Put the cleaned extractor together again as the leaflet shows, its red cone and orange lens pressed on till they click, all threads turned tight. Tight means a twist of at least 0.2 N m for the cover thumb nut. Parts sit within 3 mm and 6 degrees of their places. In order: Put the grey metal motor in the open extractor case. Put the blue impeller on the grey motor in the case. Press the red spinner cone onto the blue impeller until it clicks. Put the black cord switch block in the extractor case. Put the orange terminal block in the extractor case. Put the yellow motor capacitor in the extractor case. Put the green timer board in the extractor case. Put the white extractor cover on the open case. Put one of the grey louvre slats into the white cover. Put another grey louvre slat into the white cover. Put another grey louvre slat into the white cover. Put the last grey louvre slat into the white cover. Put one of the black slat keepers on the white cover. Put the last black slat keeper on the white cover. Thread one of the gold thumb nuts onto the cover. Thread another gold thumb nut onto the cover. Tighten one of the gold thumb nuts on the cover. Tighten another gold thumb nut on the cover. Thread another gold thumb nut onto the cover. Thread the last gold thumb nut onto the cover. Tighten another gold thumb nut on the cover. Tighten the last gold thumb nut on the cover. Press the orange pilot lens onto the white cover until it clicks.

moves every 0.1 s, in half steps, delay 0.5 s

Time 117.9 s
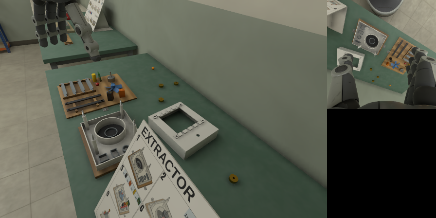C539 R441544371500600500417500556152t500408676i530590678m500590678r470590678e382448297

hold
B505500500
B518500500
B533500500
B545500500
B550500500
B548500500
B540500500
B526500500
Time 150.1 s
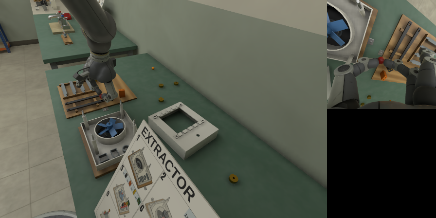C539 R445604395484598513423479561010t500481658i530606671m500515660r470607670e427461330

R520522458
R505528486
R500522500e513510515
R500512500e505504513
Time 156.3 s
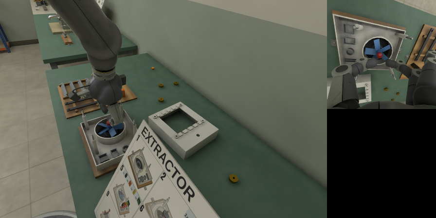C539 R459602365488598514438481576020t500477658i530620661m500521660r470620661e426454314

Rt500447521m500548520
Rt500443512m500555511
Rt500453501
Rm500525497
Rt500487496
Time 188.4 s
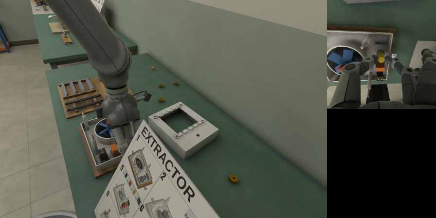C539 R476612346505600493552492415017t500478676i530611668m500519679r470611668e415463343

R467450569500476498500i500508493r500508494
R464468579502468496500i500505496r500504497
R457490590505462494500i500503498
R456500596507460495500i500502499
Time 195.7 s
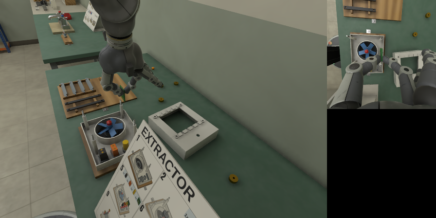C539 R473578370491595529586492551000t500488676i530611667m500510679r470617664e415449310

R507568489
R500570498
R500570500500500500500
R500570500
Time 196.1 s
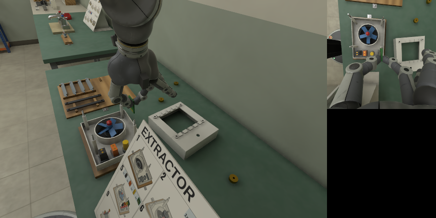C539 R484575351491595529586492551000t500488676i530611667m500510679r470617664e417448305

R500568500
R498558500
R498544500
R500528500
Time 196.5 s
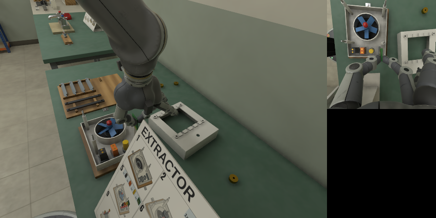C539 R486591347491595529586493550000t500488676i530611667m500510679r470617664e426453307

R500516500
hold
R500502500
hold
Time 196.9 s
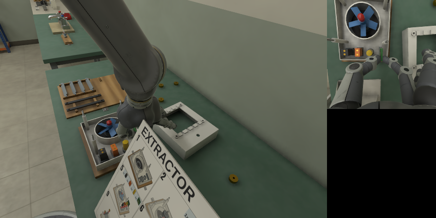C539 R486605347491595529586493550000t500488676i530611667m500510679r470617664e436459309

hold
R500500500
hold
hold
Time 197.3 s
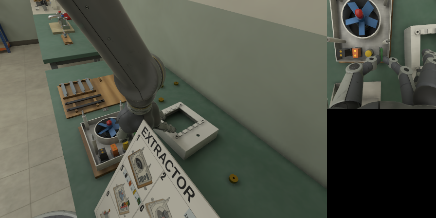C539 R486608347491595529586493550000t500488676i530611667m500510679r470617664e439461310

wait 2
R498502500502500498500
R498504498507502495500
R498504498
R500504498
R500508500
R500510500
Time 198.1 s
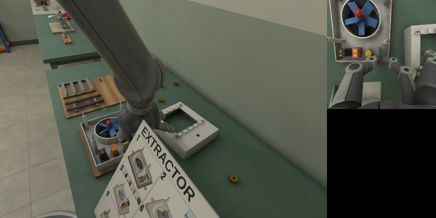C539 R486608347491595529586493550000t500488676i530611667m500510679r470617664e439461310

R500512500
R500514500
R500510500
hold
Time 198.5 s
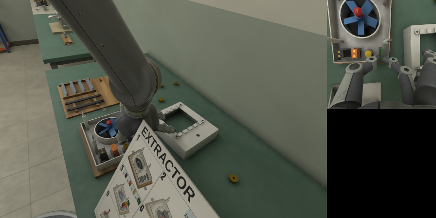C539 R486610347494595532586489549000t500488676i530611667m500510679r470617664e440461308

hold
Rt500503499m500495498
R500498500t500501500m500498500
R500496500t500499500m500501500
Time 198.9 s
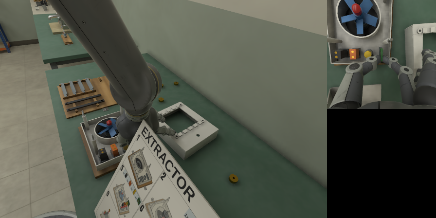C539 R486612347493595531586490549000t500488676i530611667m500510679r470617664e442462308

R500494500t500498500m500502500
R498480500t500496500m500503500
R498464500t500495500m500504500
R500458500t500495499i500506496m500506499r500504497
R500460500i500510493m500504499r500506495
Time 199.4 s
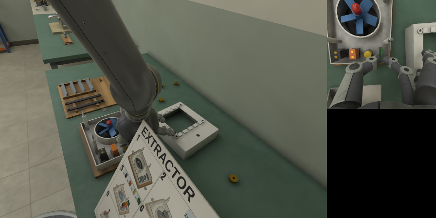C539 R486612347494595532586489549000t500487676i530611667m500510679r470617664e442462308

R500476500i500511492r500506495
Rt500499500i500508494r500504496
Ri500504496r500503497
Ri500502498
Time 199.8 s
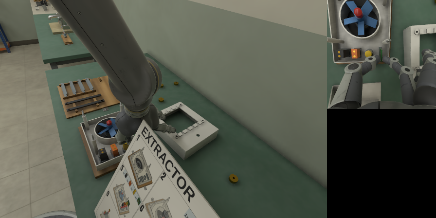C539 R486608347494595532586489549006t500484677i530611667m500513679r470617664e439460307

Rr500504496
Rt500490504i500499500m500510503r500499500
Rt500468508i500493506m500528506r500493506
Rt500446505i500482512m500552505r500483512
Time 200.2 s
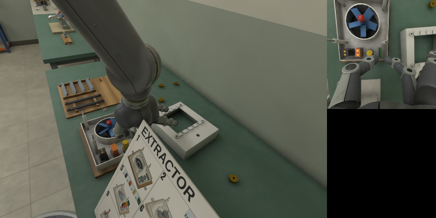C539 R486602347494595532586489549013t500481676i530623659m500517678r470622659e435457307

Rt500440498i500476514m500551501r500476513
Rt500452493i500481510m500546494r500481510
Ri500486506m500528493r500487506
Rt500486496m500516495r500494503
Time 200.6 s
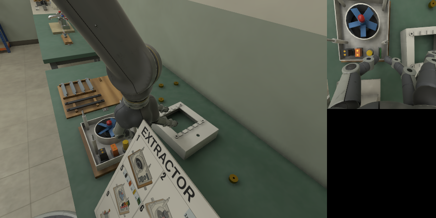C539 R486602347494595532586489549016t500479676i530621661m500519679r470620661e435457307

Rt500493498
R502498500500498500500t500501499i500494501m500497499r500493501
R514486503498488500500t500510499i500487501m500489500r500487500
R529476509494474497500i500488500m500489500
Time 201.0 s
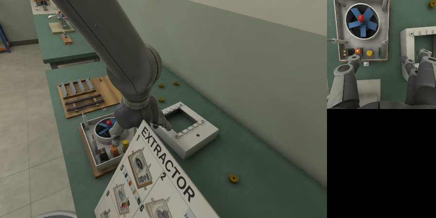C539 R486602347494595532586489549129t500422681i530597675m500574683r470597675e435457307

R557482518490448495500t500509498i500489499m500489499r500490499
R578496524489426493500t500508499i500490499m500489499r500489499
R590504527489416491500t500507500i500489500m500489500r500488500e558554540
R592506525489414487500t500507500i500488500m500488500r500488500
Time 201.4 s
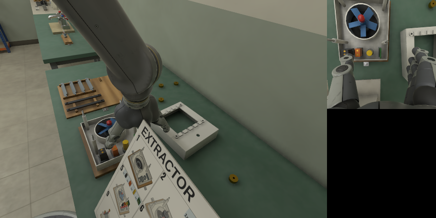C539 R486602347493595531586489550152t500409677i530590678m500589678r470590678e435457307

R590504527491414485500t500507500i500487500m500487500r500487500
R590502529494414483500t500508500i500488500m500489500r500488500
R590504527498414482500t500508500i500495500m500495500r500495500
R588506525500416482500t500509499i500496500m500497500r500496500
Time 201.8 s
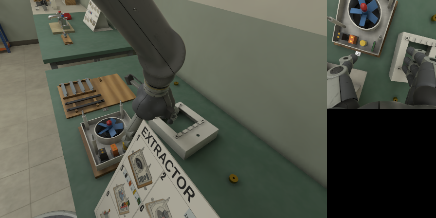C539 R497599350487597522562491578129t500421676i530574678m500573678r470575678e441462311

R582510522502422484500t500510499m500498500
R570518519503434486500t500499500
R543528510505460490500t500501500i500497500m500497500r500497500
R514532503503486494500t500505500i500499500m500499500r500499500
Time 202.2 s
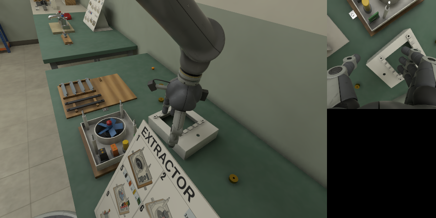C539 R515600355486599508507493600109t500428676i530561678m500561678r470561678e452475318

R500524502t500506500i500498500m500498500r500498500
R498514502i500501500m500501500r500501500
R500508500i500499500m500499500r500499500
R500504498t500502500i500501500m500501500r500501500
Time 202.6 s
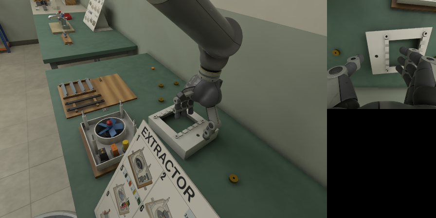C539 R535602361496600502443496582095t500437676i530556678m500556678r470556678e461486319

hold
hold
hold
R500514500
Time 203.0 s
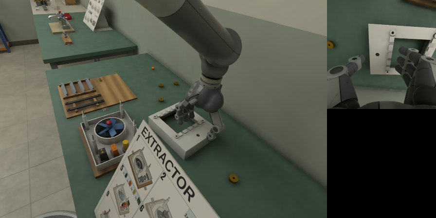C539 R537607361498600503437497578091t500441676i530555678m500555678r470555678e463489319

R500530500
R500536500500500502500
R500532500
R498520500
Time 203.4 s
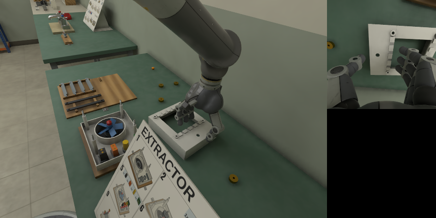C539 R537608361498600503438497578090t500442676i530555678m500555678r470555678e463489319

hold
hold
hold
Rt500504500i500495500m500496500r500495500
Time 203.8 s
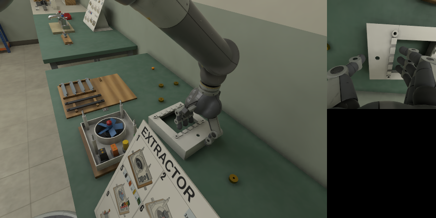C539 R538613361497600503438496578090t500442676i530555678m500555678r470555678e465492320

Rt500505500m500495500
Rt500505500i500495500m500495500r500495500
Rt500505500i500495500m500495500r500495500
Rt500505500i500495500m500495500r500495500
Rt500505500i500495500m500495500r500495500
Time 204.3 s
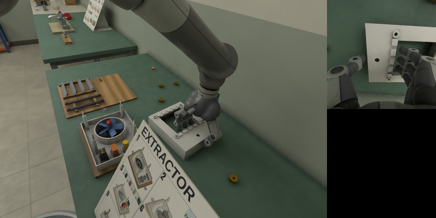C539 R537616361497600503438496578090t500442676i530555678m500555678r470555678e466494320

Rt500505500i500495500m500495500r500495500
Rt500505500i500495500m500495500r500495500
Rt500499500i500495500m500495500r500495500
Rt500503500i500499500m500499500r500499500
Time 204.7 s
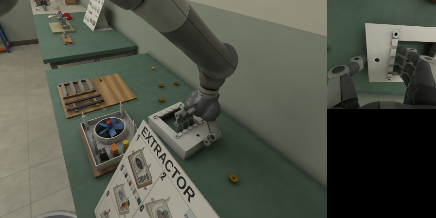C539 R537616361497600503438496578079t500447676i530549678m500550678r470549678e466494320

Rt500512499i500496500m500496500r500496500
Rt500520497i500493499m500493499r500493499
R502496498t500522496i500491499m500491499r500491499
R500482500t500521496i500488498m500489498r500488498
R500460502t500521496m500488498
R500432502502500500500
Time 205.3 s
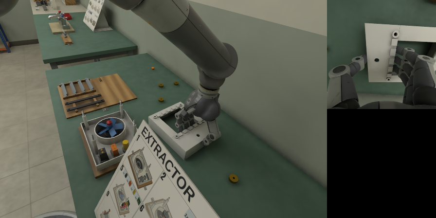C539 R537616361497600503438496578071t500450676i530544678m500544678r470544678e466494320

R498408500
R490398495
R477402494
R449424489500502502500
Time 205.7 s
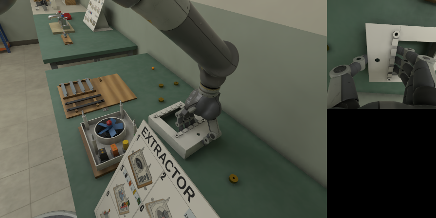C539 R537613361497600503438496578068t500453676i530544678m500544678r470544678e465493320

R419450482500506502500
R404472476500506502500
R398482474500506502500
R396488475500506502500
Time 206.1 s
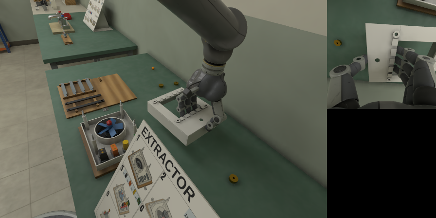C539 R537597361498600503438496578068t500453676i530544678m500544678r470544678e460483317

R396488475500504502500
R396486473500504502500
R398486474500506502500
R398488476502506504500
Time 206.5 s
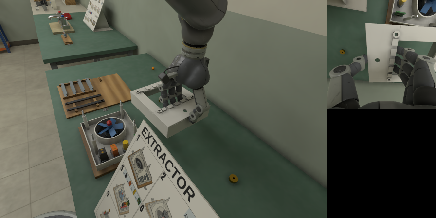C539 R518584356498600503440496580068t500453676i530544678m500544678r470544678e447468313

R400492476500506504500
R412510479500504502500
R427532483500504502500
R457554490
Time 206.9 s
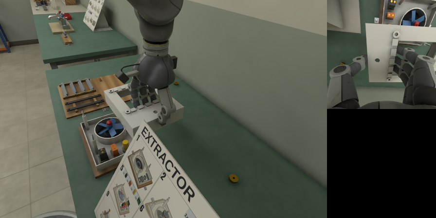C539 R496582351499600503444497583068t500453676i530544678m500544678r470544678e431455308

R482562496
R494554497
R498538500
R498522500
